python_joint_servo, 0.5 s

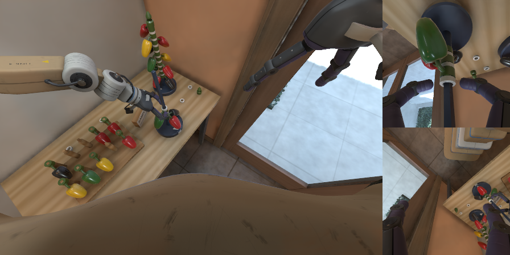R joints 143 33 -87 132 -83 45 101, 267 -201 1235, 15 0 -99, -3 100 0, 126, tips 0 -75 146, 0 74 147. L joints 85 33 -109 100 -34 -5 -8, 427 90 938, 20 -53 -82, 94 34 0, 40, tips 0 29 130, 0 -28 130. Torso joints 587. Base. Camera 80 -4 1436, 45 -3 -89, -6 -100 0
right.servo_j([2.493, 0.568, -1.523, 2.297, -1.449, 0.778, 1.763])
right.gripper.move(0.126)
right.move_thumb(0.000, -0.075, 0.146)
right.move_index(0.000, 0.074, 0.147)
left.servo_j([1.477, 0.579, -1.901, 1.746, -0.600, -0.089, -0.143])
left.gripper.move(0.040)
left.move_thumb(0.000, 0.029, 0.130)
left.move_index(0.000, -0.028, 0.130)
torso.move(0.587)
base.move(0.000, 0.000, 0.000)

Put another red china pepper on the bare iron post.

right.move_thumb(0.000, -0.074, 0.146)
left.servo_j([1.548, 0.797, -1.919, 1.851, -0.670, 0.029, -0.279])
left.gripper.move(0.039)
left.move_thumb(0.000, 0.028, 0.130)
